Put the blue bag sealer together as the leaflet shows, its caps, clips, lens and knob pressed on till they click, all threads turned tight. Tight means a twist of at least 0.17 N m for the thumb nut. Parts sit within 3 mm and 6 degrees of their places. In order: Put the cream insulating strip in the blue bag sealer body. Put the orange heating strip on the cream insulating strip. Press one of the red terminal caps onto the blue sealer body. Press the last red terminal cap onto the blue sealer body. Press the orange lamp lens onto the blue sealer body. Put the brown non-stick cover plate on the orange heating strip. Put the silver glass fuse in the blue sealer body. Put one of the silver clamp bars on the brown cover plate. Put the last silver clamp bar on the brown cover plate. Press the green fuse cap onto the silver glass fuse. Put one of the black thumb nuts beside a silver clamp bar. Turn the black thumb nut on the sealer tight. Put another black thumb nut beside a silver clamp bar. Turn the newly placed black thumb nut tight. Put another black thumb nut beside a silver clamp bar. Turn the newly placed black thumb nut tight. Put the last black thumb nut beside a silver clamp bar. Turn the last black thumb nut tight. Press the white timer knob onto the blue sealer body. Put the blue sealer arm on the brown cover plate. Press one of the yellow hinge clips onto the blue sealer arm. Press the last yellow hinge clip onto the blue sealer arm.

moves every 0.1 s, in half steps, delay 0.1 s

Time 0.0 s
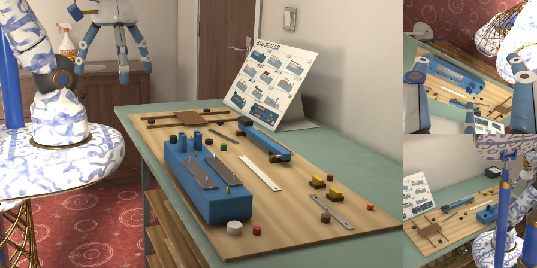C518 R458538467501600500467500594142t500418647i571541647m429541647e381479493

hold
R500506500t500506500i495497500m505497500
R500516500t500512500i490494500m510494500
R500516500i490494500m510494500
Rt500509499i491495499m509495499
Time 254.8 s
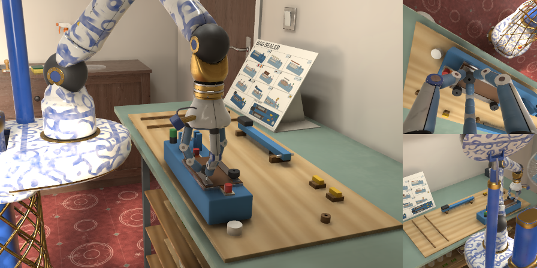C518 R504586457500600500468500595018t500483646i514508646m485509646e462488517

R500506500e495500493
R500502500e500500498
hold
hold
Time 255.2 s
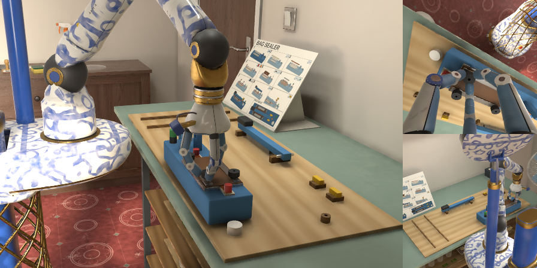C518 R504588457500600500468500595018t500483646i514508646m484508646e462488516

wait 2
R500504500t500515493i483489490m518489489
R500508500500508500500t499516492i483489489e495500491
R500506500500548500500m519488488e499500496
R502502500500592500500i482489489m518488489
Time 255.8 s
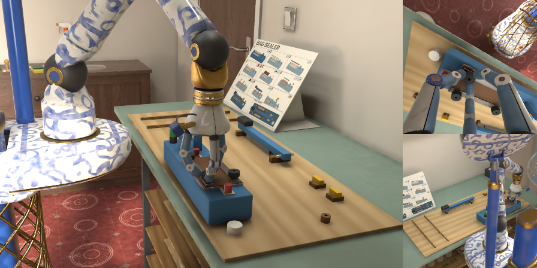C518 R504589457500600500473500596018t500483646i514508646m485509646e461488515

R502502502500614500500
R502502500500620500500
R502502500500620502500
R502500500500620502500e528520526
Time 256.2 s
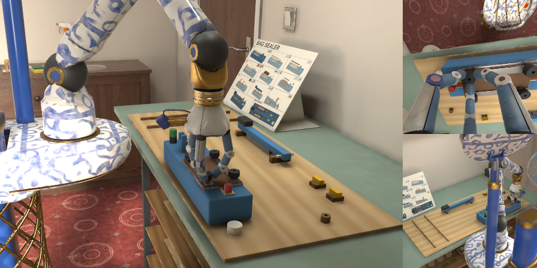C518 R504589457500600500551500586018t500483646i515508646m486509646e465490519

R502502500498620500500
R502502500498618500500m516486489
R502502500500620500500e528522524
R502502498500620500500
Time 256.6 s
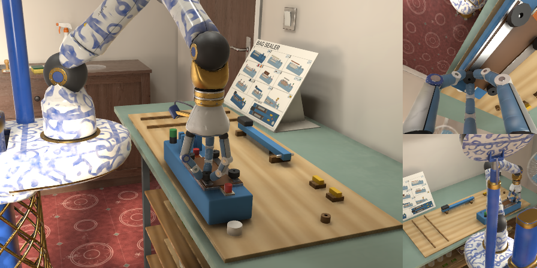C518 R504589457500600500598500518018t500483646i515507646m486509645e471494524

R500500498500620500500
R500500498500620500500e529528522
R500502498500620500500
R500502498500618500500
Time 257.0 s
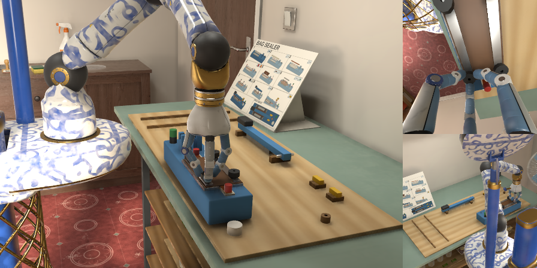C518 R505589457500600500578500437018t500483646i515507646m485509646e476499529

R500502498500620500500e525532519
R500500498498620500500
R500500500498620502500
R500502500500618500500e524536515
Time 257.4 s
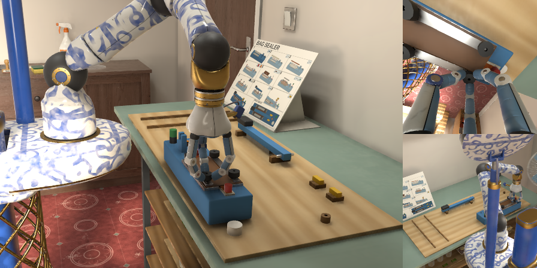C518 R505589457500600500503500400018t500483646i514507646m485508646e481506533

R500502498500618500500
R498500500498618500500
R500502500498620500500e520534513
R500500500500620500500
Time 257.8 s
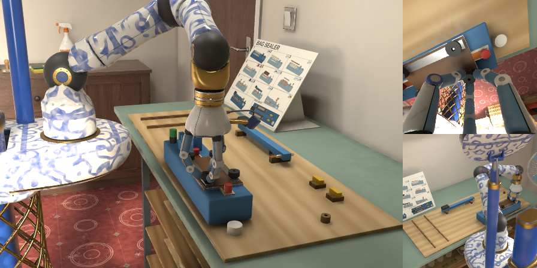C518 R504589457500600500427500432018t500483646i514508646m485509646e485512536

R500500500500620500500e519536507
R500502500500620500500
R500502500500620500500
R500500500500612500500e513532506
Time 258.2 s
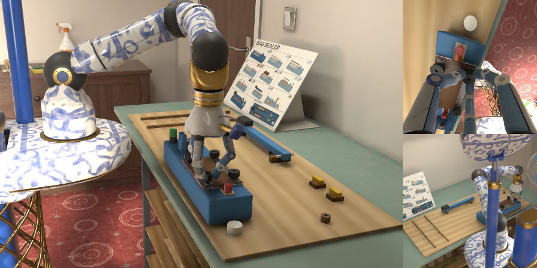C518 R504589457500600500401500512018t500483646i514508646m485509646e489519537

R500500500500572502500
R502500500500528502500
hold
hold
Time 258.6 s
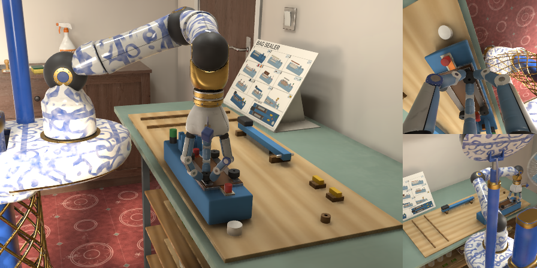C518 R504589457500600500415500553018t500483646i514508646m485509646e490522537

Rt500512494i487492492m513489492
Rt500504498i495497498m505496498
Rt500499500i501500500m499500500
Ri501500500m499500500
R500502500t500498500i501500500m498500500
Rt500497500i501501500m498501500
Rt500496500i502501500m497501500
Rt500498500i502501499
